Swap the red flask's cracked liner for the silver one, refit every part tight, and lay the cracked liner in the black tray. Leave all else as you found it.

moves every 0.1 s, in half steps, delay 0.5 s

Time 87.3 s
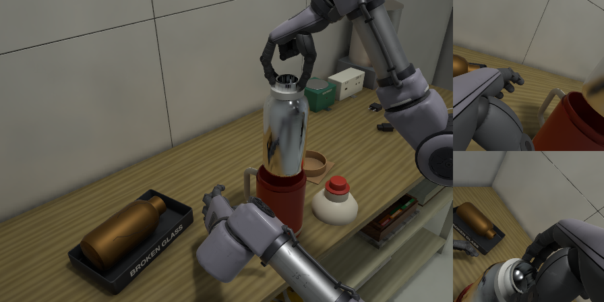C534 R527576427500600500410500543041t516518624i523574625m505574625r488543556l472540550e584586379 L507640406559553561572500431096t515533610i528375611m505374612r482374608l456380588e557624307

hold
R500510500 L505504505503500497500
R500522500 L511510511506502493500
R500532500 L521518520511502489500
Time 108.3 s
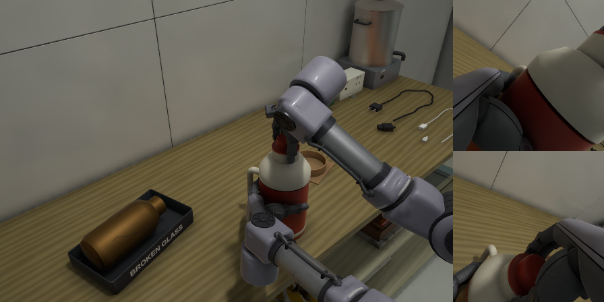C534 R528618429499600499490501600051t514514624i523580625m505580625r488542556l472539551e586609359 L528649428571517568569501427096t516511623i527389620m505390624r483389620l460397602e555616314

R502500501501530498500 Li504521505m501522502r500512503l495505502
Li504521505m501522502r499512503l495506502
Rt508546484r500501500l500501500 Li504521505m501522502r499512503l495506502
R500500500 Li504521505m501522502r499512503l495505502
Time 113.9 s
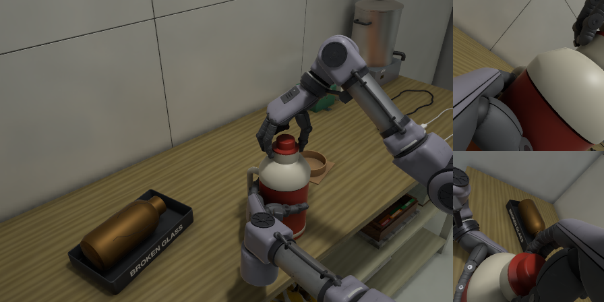C534 R528618429500600500400500494051t513514624i524581625m505580625r489540559l473537554e597608384 L528649428572517568569500427096t516511623i527389620m505390624r483389620l460397601e555616314

R496500501502606499500t508546484r500501499l500501499 Li504520505m501522502r499512503l495505502
R496502501502604499500 Li504521505m501522502r499512503l495505502
R498502501501602498500 Li504521505m501522502r499512503l495505502
R498502501501602498500 Li504521505m501522502r499512503l495505502
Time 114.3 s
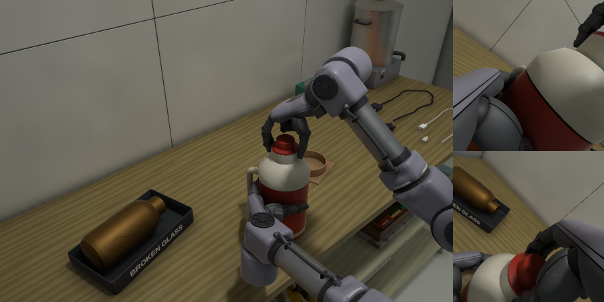C534 R528618429499600499421500562051t513514624i524580625m505579625r488541557l473539552e593614368 L528649428572517568569500427096t516511623i527389620m505390624r483389620l460397601e555616314

R496502499501604498500 Li504521505m501522502r499512503l495505502
R496502499501602498500 Li504521505m501522502r499511503l495505502
R498502501501588498500 Li504521505m501522502r499511503l495505502
R500502500501570498500 Li504521505m501522502r499512503l495505502
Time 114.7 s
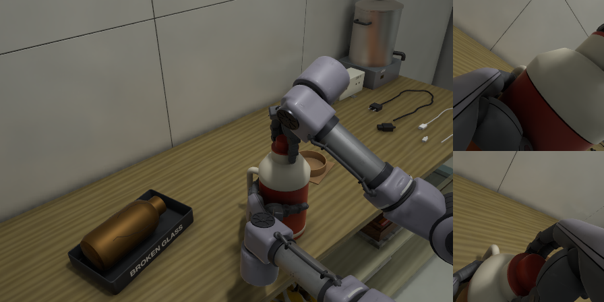C534 R528618429499600499484501599051t513514624i523580625m505579625r488543556l472540551e587610360 L528649428572517568569500427096t516511623i527389620m505390624r483389620l460397602e555616315

R502502499501540498500 Li504521505m501522502r499512503l495505502
Li504521505m501522502r499512503l495505502
Li504521505m501522502r499512503l495505502
R499500502498500499500 Lt497467501i504521505m501522502r499512503l495505502
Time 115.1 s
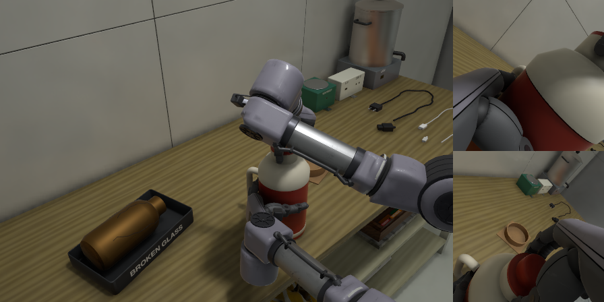C534 R527618429499600500558501582051t513514624i524580625m505579625r488543555l472540551e579590366 L528649428572517568569500427096t517511623i527388619m505390624r483389620l460397602e555616315

Li504521505m501522502r499512503l496505502
Li504521505m501522502r499512503l496505502
Rt507536490i498482497m500482495 Lt496467501i504521505m501522502r499512503l496505502
Rt502513499i499494500m500494499 Li504521505m501522502r499512503l496505502
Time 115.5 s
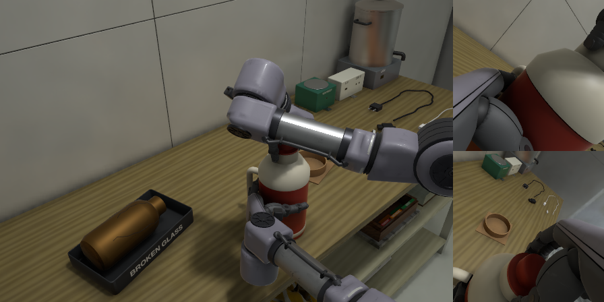C534 R527618429500600501571500570051t514514624i524580625m505579625r488543555l472540551e578582368 L528649428571517568569500427096t517511623i527389619m505390624r483389620l460397602e555616315

R500502500501498498500t499500500i500501500m500500501 Li504521505m501522502r499512503l496505502
Rt499500500m500501500 Li504521505m501522502r499512503l496505502
Rt500500499i500501500 Li504521505m501522502r499512503l496505502
R500500500t501500500m500501500 Li504521505m501522502r499512503l496505503
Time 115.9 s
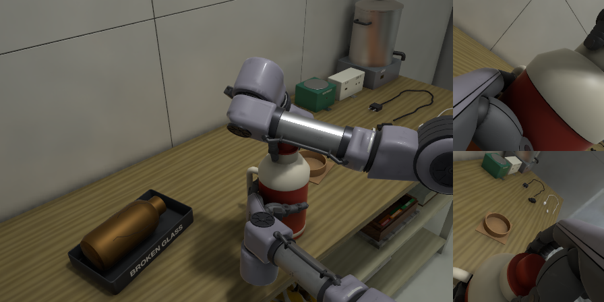C534 R527618429499600500572500570051t514514624i524580625m505579625r488543555l472540551e578581368 L528649428572517568569500427096t517511623i527388619m505390624r483389620l460397602e555616315

R500500500500494500500t501498500i500503500m500503500 Li504521505m501522502r499512503l496505503
R498500499500474500500t501494500i501507500m500507500r500499503l500499502 Li504521505m501522502r499512503l496505503
R500500500500450500500t501492500i501509500m500509500r500498506l500498505 Li504520505m501522502r499512503l496506502
R500500500498424499500i501508500m500508500r500498508l501498505 Li504520505m501522502r499512503l496507503
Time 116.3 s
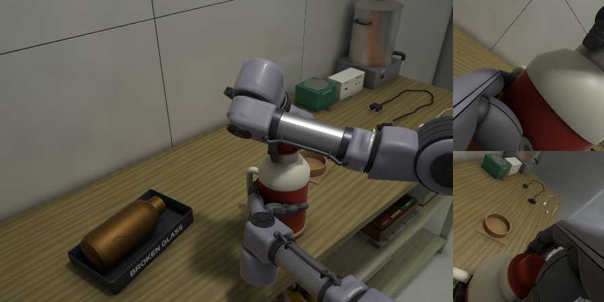C534 R527618429500600500571500570056t513511624i524582625m505581626r488543555l472540551e578582368 L528649428571517568569500427096t516511623i527389619m505390624r483389620l460397601e555616315

R500502500500408500500t501497500i500503500m500504500l500499505 Li504520505m501522502r499512503l496506502
R500500500500398500500t501500500m500500499r500500504l500500504 Li504520505m501522502r499512503l496506502
R502500501500396500500i500498500m500498500 Li504520505m501522502r499512503l496506502
R501498502502394501500i500497500r500500502 Li504521505m501522502r499512503l496506503
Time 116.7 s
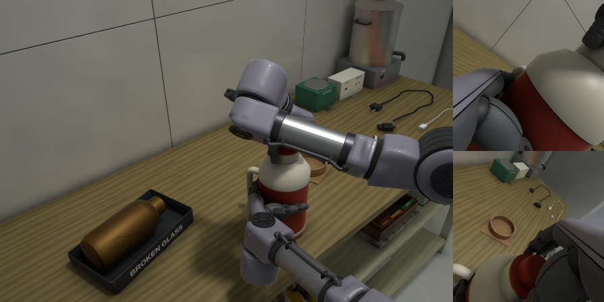C534 R527618429500600500558500582068t514506624i524589626m505588626r488541559l473539553e579590366 L528650428571517568569501427096t515511623i527389619m505390624r483389620l460396602e555616314

R502500501502398501500 Li504521505m501522502r499512503l496505503
R500498500500396500500 Li504520505m501522502r499512503l496505503
R499498502500396500500 Li504520505m501522502r499512503l496506503
R499498502500394500500 Li504520505m501522502r499512503l496507503
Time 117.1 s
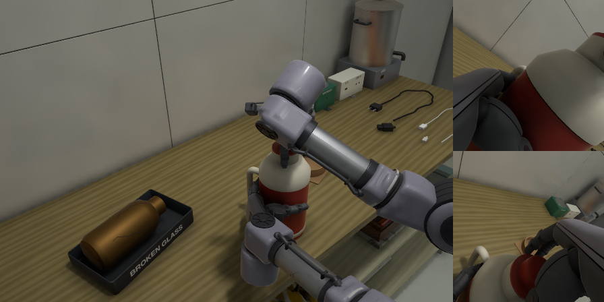C534 R527618429500600499492501600073t515503624i525592626m505591625r489540565l473538559e585607360 L528650428571517568569501427096t515511623i527389619m505390624r483389620l460397601e555616314

R502500501500396500500 Li504520505m501522502r499512503l496507503
R500498500498398499500 Lt498467501i504521505m501522502r499512503l496506502
R500500500498396499500 Li504521505m501522502r499512503l496506502
R501498502498394499500 Li504521505m501522502r499512503l496506502
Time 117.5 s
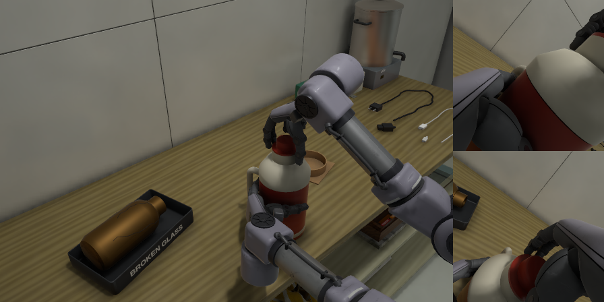C534 R527618429500600500428500569072t515503624i524590626m505590625r489540566l473538559e591614365 L528649428571517568569501427096t515511623i527389619m505390624r483389620l460396602e555616314

R501498502498396501500 Li504520505m501522502r499512503l496506503
R501498502498398501500 Li504521505m501522502r499512503l496505503
R500498500498402499500 Li504521505m501522502r499512503l496506503
R500498500498424499500 Li504521505m501522502r499512503l496506503
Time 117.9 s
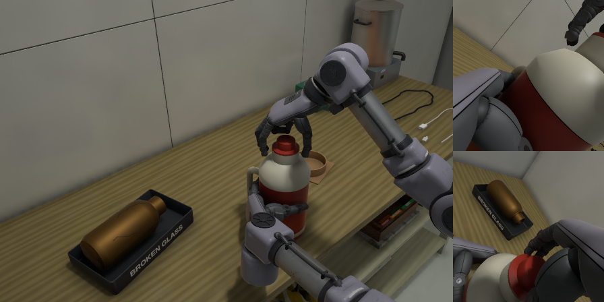C534 R527618429501600501400501503072t515503624i524590626m505590625r489540566l473538559e596611379 L528649428571517568569501428096t515511623i527389619m505390624r483389620l460397602e555616314

R500498500498446499500 Li504521505m501522502r499512503l496506502
R502500501500460500500 Li504521505m501522502r499512503l496506502
R500498500500472500500 Li504521505m501522502r499512503l496506502
R500498500500486500500 Li504521505m501522502r499512503l496506503
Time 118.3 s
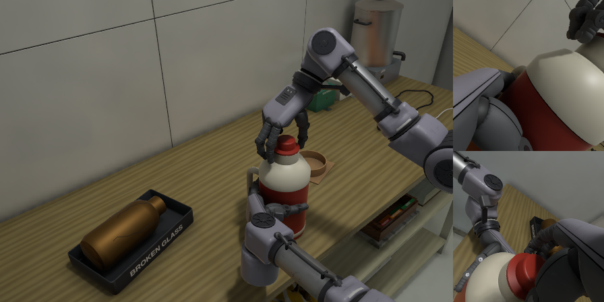C534 R527618429500600501423500436072t515503624i524590626m505590625r489540566l473538559e595594391 L528650428571517568569501428096t515511623i527389619m505390624r483389620l460396602e555616314

Li504521505m501522502r499512503l495505503
Li504521505m501522502r499512503l496506503
Li504521505m501522502r499512503l496506503
R500502500 Lt499467501i504521505m501522502r499512503l496507503
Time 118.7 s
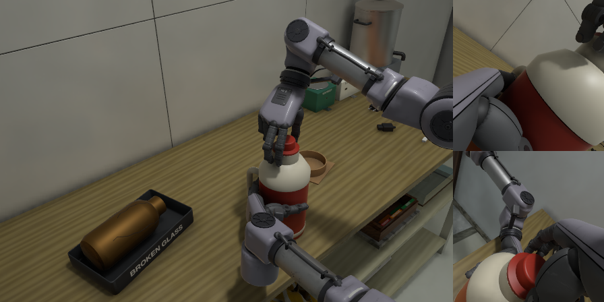C534 R527618429500600500447499415072t515503624i524590626m505590625r489540566l473538559e591574394 L528649428571517568569501428096t515511623i527389619m505389624r483389620l460397601e555616314

Rt500503500i500499500m500498500 Li504521505m501522502r499512503l496506502
Rt500506500i500495500m500495500 Li504521505m501522502r499512503l496506503
R500498500500502500500t500509500i499492500m500492500 Li504521505m501522502r499512503l495506502
Rt500511500i499490500m500490500 Li504521505m501522502r499512503l496506502
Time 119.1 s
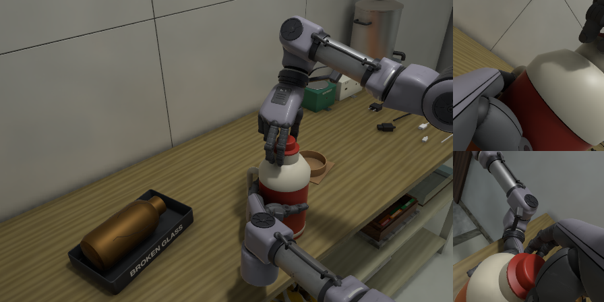C534 R527618429500600500448500414072t515503624i524590626m505590625r489540566l473538559e591572394 L528649428571517568569501427096t515511623i527389619m505390624r483389620l460396602e555616314

R500500500t500511500i499490500m500489500 Li504521505m501522502r499512503l495506502
Rt500499500i500500499m500496500 Li504521505m501522502r499512503l495506503
R498500501500502500500t501516498i500493499m500493498r500500499l500500499 Li504521505m501522502r499512503l495505503
R499502502500516500500t502534493i499485498m500486496r500500497l500500497 Li504521505m501522502r499512503l495506503
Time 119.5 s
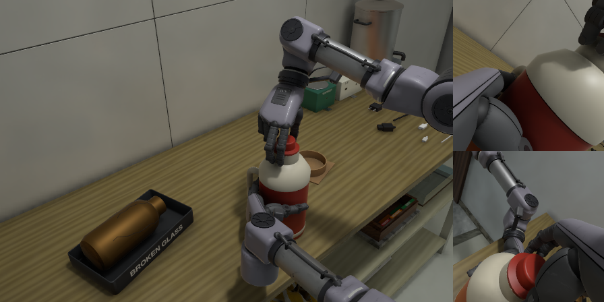C534 R527618429500600500448500415064t515507624i524586626m505586626r489540566l473538559e591573394 L528650428571517568569501427096t515511623i527389619m505389624r483389620l460396602e555616314

R500502500500530500500t504547486i498478496m500479493 Li504521505m501522502r499512503l496506502
R502502499500538500500t504544486r500500497l500500498 Li504521505m501522502r499511503l496506503
R501504498500556500500t506546485i498475495m500476492r500500497l500500498 Li504521505m501522502r499511503l495505502
R498504499500580500500l500500498 Li504521505m501522502r499511503l495506502
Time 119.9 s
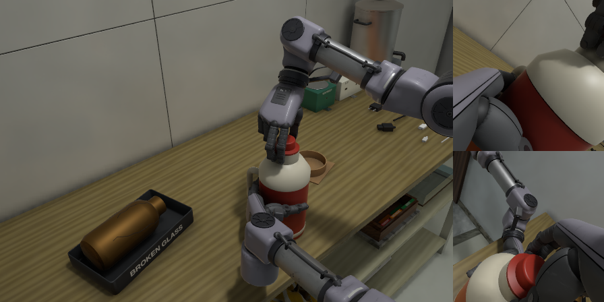C534 R527618429500600500447500415056t515510624i524581625m505580626r489540566l473538559e591574394 L528649428571517568569501427096t515511623i527389619m505389624r483389620l460396602e555616314

R499506498500600500500r500500497l500500498 Li504521505m501522502r499511503l496506502
R501506498500608500500 Li504521505m501522502r499511503l495505502
R498508499500612500500t507546484r500501497l500501498 Li504521505m501522502r499511503l495505502
R498508499499616502500 Li504521505m501522502r499511503l495505502
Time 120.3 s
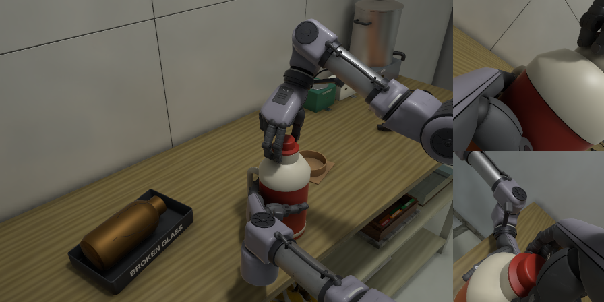C534 R528618429500600500431500428052t513514624i524581625m505580625r489540562l473538556e593587392 L528649428572517568569500427096t516511623i527389619m505390624r483389620l460396602e555616314

R498508499499614502500 Li504521505m501522502r499511503l496505502
R499510498500616500500r500501498l500501498 Li504521505m501522502r499511503l496505502
R498510499501614498500 Li504521505m501522502r499511503l496505502
R498512499501612498500 Li504521505m501522502r499511503l496505503
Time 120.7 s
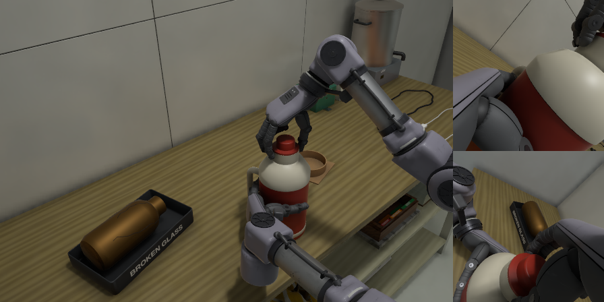C534 R528618429500600500401501489052t513513624i523580625m505579625r489540559l473538554e597607384 L528649428572517568569500427096t516511623i527389619m505390624r483389620l460397602e555616314

R498512499502606499500 Lt498467501i504521505m501522502r499512503l496505503
R499512498502590499500 Li504521505m501522502r499512503l496506503
R499512498502574499500t509547484i498478495m500478493r500501500 Li504521505m501522502r499512503l496507503
R500512500501564498500 Li504521505m501522502r499512503l496507503
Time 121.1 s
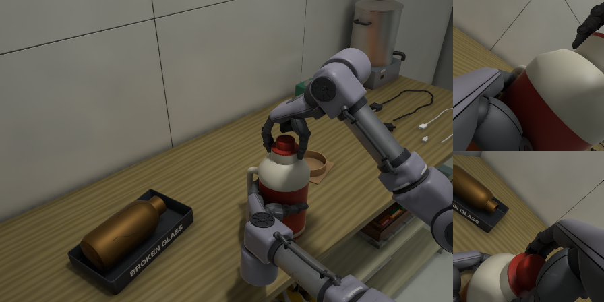C534 R528618429500600499423500564051t513513624i523580625m505579625r488542556l472539552e593614368 L528649428572517568569501427096t516511623i527389619m505390624r483389620l460397602e555616314

R500510500501560498500t514547484 Li504521505m501522502r499512503l496506503
R502510501501554498500 Li503521505m501522502r499512503l496506502
R502510499500540500500t517548484i498479496 Li503521505m501522502r499512503l496506503
R502510499500522500500 Li503521505m501522502r499512503l496507503
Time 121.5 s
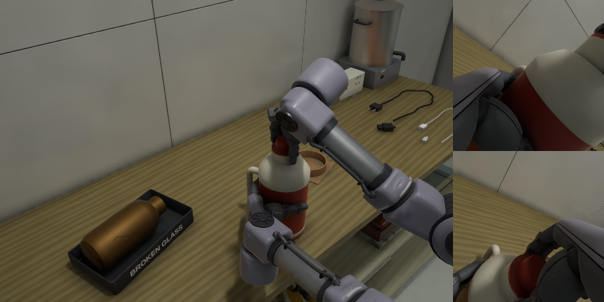C534 R527619429499600500481500598051t509513624i523578625m505579625r488542556l472540551e587610359 L528649428572517568568501427096t515511623i527389619m505389624r483389620l460396602e555616315

Rt522548484 Li503521505m501522502r499512503l496506502
Rt524548484 Li503521505m501522502r499512503l496507503
Li503521505m501522502r499512503l496506502
R502508501t515529495i499488498m500487497 Lt499482503i502511504m501512502r499506502l498503502
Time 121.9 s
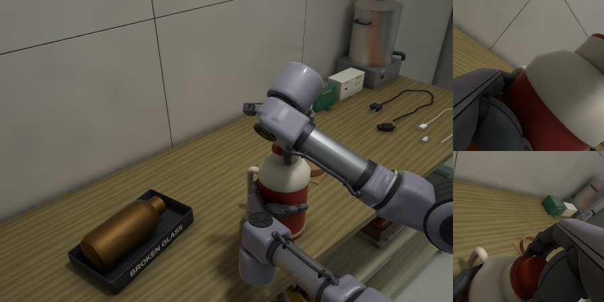C534 R527619429500600500518500598051t505513623i523578625m505579625r488543556l472540551e583604360 L528649428572517567568501426096t515511623i527389619m505389624r483389620l460396602e554616315

R502502501499506498500t501503500i500499500m500499500 Lt500498500i500501500m500501500r500501500l500501500
R502500501t499500500i500501500m500501500 Lt500501500i500500499m500500499r500499500l500499500
R502500501t501500500 Li500500499m500499499r500499499
Rt502500500i500501500 Lt501499500i500499499r500499499l500499499
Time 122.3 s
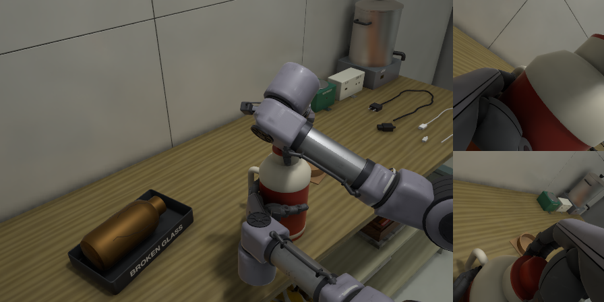C534 R527619429499600501521499598050t504513623i523577625m505579625r488543556l472540551e583603360 L528649427573517566567500426096t514511623i527389619m505389624r483389620l460396601e553615315

Ri500501500m500501500 Lt501498501i500498499m500498499r500499499l500498498
R500494500t501496500i500505500m500504500 Lt501501500i501495497m500496497r500496497l499496497
R500482500500502500500t507493500i501509500m500508500r500498504l500499504 Lt501506498i501490494m500494496r499493495l498490492
R500468500t509493501i501513500m500511500r500499505 Lt501512494i502486490m500493494r499492494l498491493
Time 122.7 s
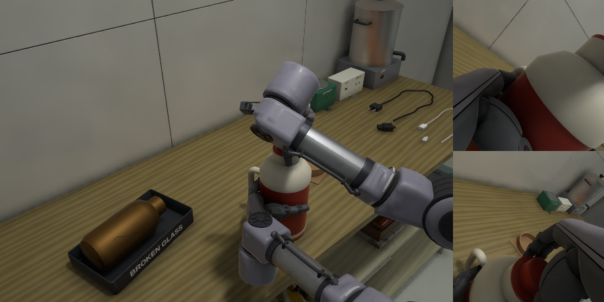C534 R527619429500600500522500598054t502510623i523578625m505581625r488543556l472540551e583602361 L528649427573517567568500426096t514515622i527388619m505388624r483388619l460395601e554615315

R500456500500502500500t508494501i501511500m500510500r500499505l500499505 Lt501516491i502487490m500492493r499492494l498490491
R506450502500500500500t505493501i501509500m500509500r500499505l500499504 L495502496t500511491i501491493m500491492r499490492l497489489
R513448504500496500500t503492500i501509500m500509500r500499505l500499504 L485502486t500504495m500494496r499494495
R534448512500490500500t502491500m500510500r500499504 L475500477m500498499r500498498l499495495
